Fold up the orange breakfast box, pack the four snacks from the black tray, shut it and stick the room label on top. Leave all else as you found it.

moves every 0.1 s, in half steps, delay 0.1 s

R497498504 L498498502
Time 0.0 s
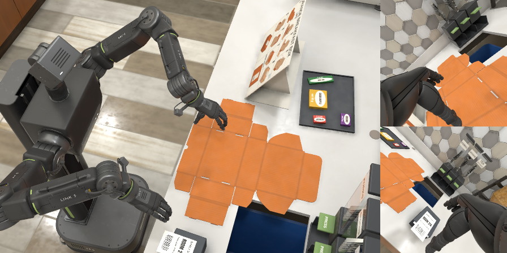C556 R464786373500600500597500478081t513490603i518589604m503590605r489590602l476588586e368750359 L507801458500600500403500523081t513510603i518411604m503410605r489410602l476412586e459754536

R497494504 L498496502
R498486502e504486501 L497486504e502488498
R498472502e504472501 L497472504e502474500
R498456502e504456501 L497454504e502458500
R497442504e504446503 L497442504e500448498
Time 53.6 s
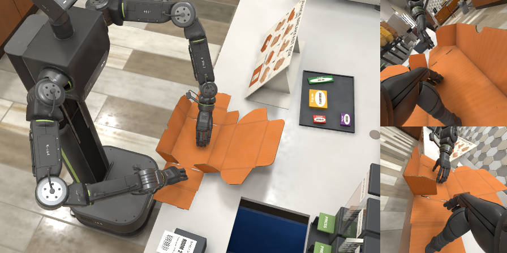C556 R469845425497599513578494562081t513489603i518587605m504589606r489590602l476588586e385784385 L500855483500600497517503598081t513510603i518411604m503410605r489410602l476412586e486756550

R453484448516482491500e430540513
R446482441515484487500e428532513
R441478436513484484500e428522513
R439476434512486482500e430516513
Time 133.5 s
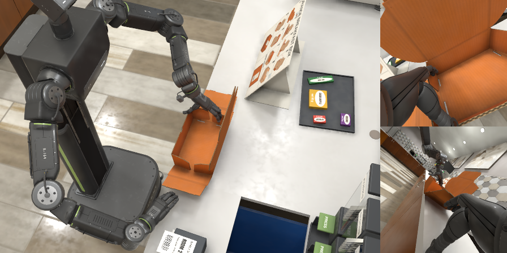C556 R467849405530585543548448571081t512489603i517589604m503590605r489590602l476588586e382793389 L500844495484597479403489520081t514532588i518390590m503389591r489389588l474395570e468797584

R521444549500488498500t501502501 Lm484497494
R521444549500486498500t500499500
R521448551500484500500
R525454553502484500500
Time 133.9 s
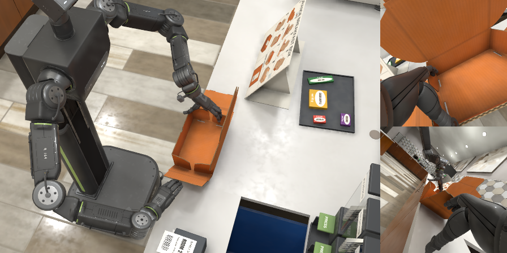C556 R471840413527585545542447574081t513490604i517589604m503590605r489590602l476588586e384791388 L501844495485597479403489520081t515531589i518390590m503390591r489389588l474395570e468797584

R526460558502484498500
R527464562504486499500 Lm484495494
R525470564505488497500e533504508 Lr520516505
R529478564507488497500e534508513
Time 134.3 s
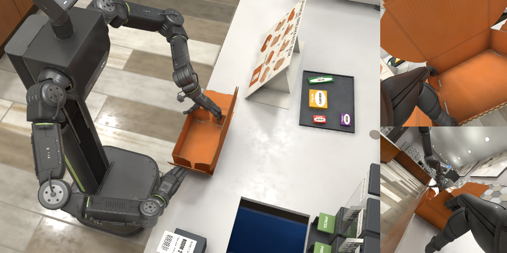C556 R475834423523584549536446576081t513490603i517589604m503589605r489590602l476588586e388792389 L501844495484597479403489520081t515531589i518390590m503390591r489389588l474395570e468797584

R531484563507490497500e542512516 Lt498498501
R535490562507490497500e545518521
R539494560507492497500
R532498549i501501500
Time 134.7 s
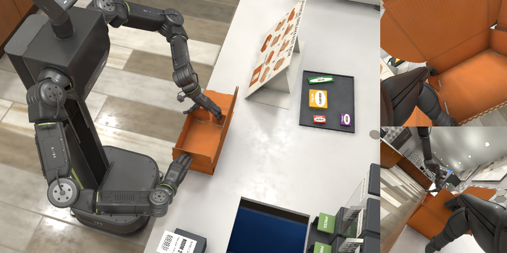C556 R481832433521582553530443576081t513490603i517588604m503590605r489590602l476588586e395794392 L501844495485597479403489520081t515532588i518390590m503389591r488389588l474395570e468797584

R519498530
Lt499498502
Ri500501500
Lr520515505
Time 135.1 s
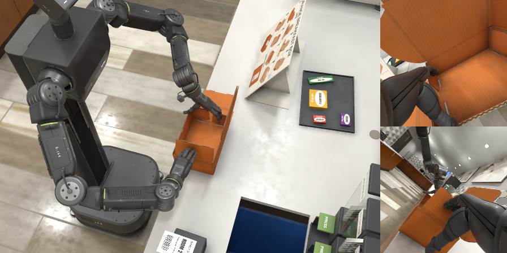C556 R483832436521581555529441576081t513490603i518588605m503589605r489590602l476588586e398795393 L501844495485597479403489520081t515531588i518390590m503389591r488389588l474395570e468797584

hold
R503502507500498500500 Lt498497502
R513506517502494498500m500502500 L500504498
R525512529505492497500i499502500
R534516537507490497500i499501500
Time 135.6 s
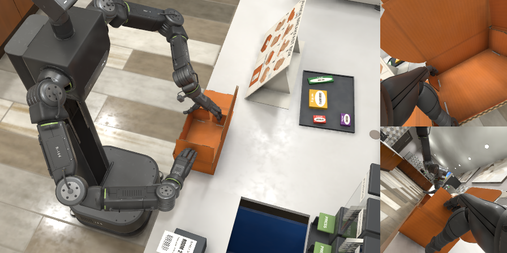C556 R485832437521580556527441576081t513490603i518589604m503589605r489590602l476588586e401796395 L501844495484597479403489520081t514531588i518390590m503389591r488389588l474395570e468797584

R535522541504490499500 Lm484495494
R531528540498492502500
R526536535489496504500 L500506500
R526542525478498506500m499503499 Lt499497502
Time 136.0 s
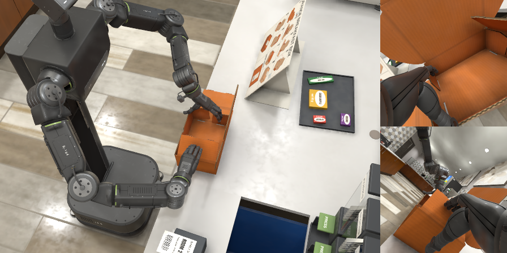C556 R490836443518579558523439576081t513490603i517590604m504590605r489590602l476588586e408799400 L501844495485597479403489520081t514531588i518390590m503388591r488390588l474395570e468797584

R521542516474500507500 Lm484496495
R515528507478500506500m499500500 Lt499497502m484497495r521514504
R507514503i500499501m499498501 Lt499497502
Ri500498501
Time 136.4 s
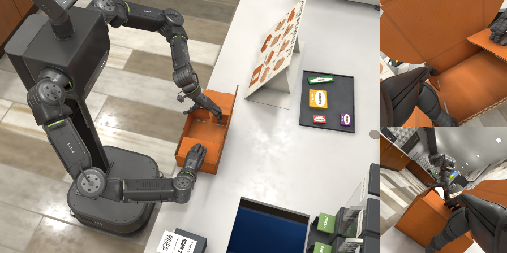C556 R493842446515585550524448582081t513490603i518591604m503593604r489590602l476588586e412799402 L501844495485597479403489520081t515532588i518390590m503388591r488390588l474395570e468797584

Ri500497501m499497501
Rm500497501 Lt499497503m485497495
Rm500496501 Lr521513504
hold
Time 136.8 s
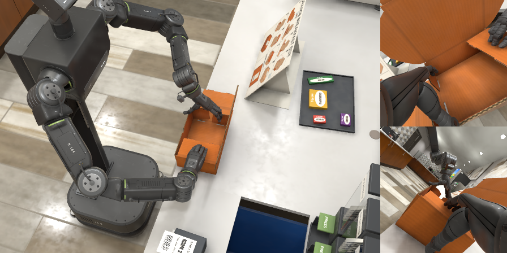C556 R493842446514587548525450583081t513490603i518590604m503591605r489590602l476588586e412799402 L501844495485597479403489520081t516532588i518390590m503389591r488390588l474395570e468797584

Rt500502501i499495502r500497500l500498501 Lt498497502m485497495
R504500501498500500500t500507501i500496501m500499500r500492500l501494503 Lt497497502
R509500504496500501500t500512501r500488500l501492504
R515500507496498501500t499511501i500498501r500489500l500494503 Lm485497495
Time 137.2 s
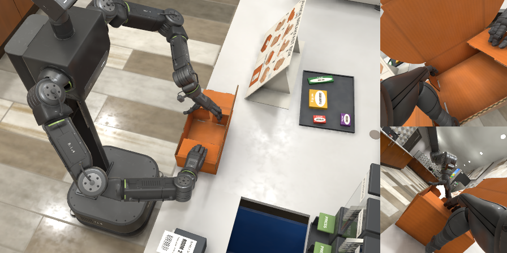C556 R493842446515587548525450583081t513492604i518588604m504590605r489587602l476585587e413799402 L501844495485597479403489520081t516532588i518390590m503389591r488390588l474395570e468797584

R519500508496498501500r500501500l500494503
R519500508496498501500t500503499l500497501 Lt497497502r521512504
R519500508494498501500t500499500i499494501m500497500r500501500l500503499e526488511
R517500507494498501500t500498501e527488509
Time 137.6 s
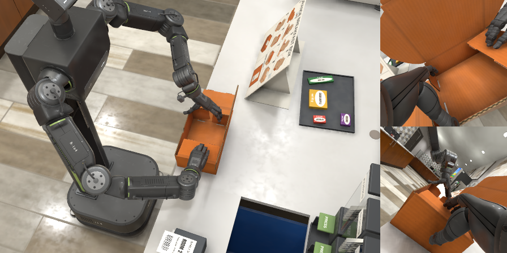C556 R496842447513588546524452585073t513503605i518587605m504590605r490584602l477576591e417798405 L501844495485597479403489520081t516531588i518390590m503389591r488390588l474395570e468797584

R517500509494496501500t500502500i499491501m500495500l499503499
R517500507t500503500r500498501
R517500507493498503500r500498501
R515506509483498505500
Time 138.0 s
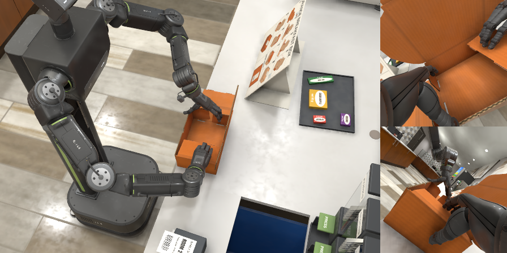C556 R499842448512589544522455586066t513504606i518581606m504585605r490581602l476580590e421796406 L501844495485597479403489520081t515531588i518390590m503389591r488390588l474395570e468797584

R510512510468500508500t500502500m500499500l500499500 Lr521512503
R506518513459500511500t499503500
R504520513453500511500t499504500 Lr521511503
R502520513453500511500m500499500
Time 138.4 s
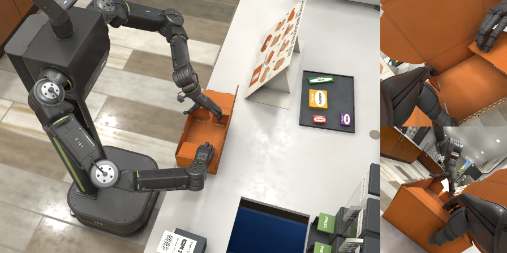C556 R501845449507596528524471593066t513503606i518579606m504584605r490580603l477579590e424792407 L501844495485597479403489520081t515531588i518390590m503389591r488390588l474395570e468797584

R502520513453500511500
R500516508466500508500i500498500 Lm486497496
Rt500504500m500499500l500499501
hold
